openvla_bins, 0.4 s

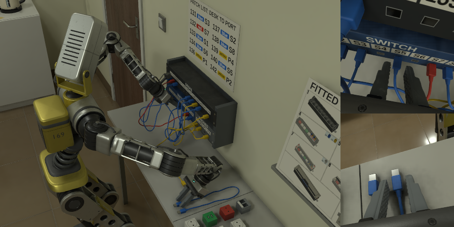R 45 370 1612, -64 75 16, -39 -50 77, 28. L 24 -51 1890, 62 43 66, 43 52 -74, 23. Base. Camera 1245, 0 -82 -57

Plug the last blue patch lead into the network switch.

128 129 129 128 128 128 0 78 106 96 128 128 128 53 128 128 128
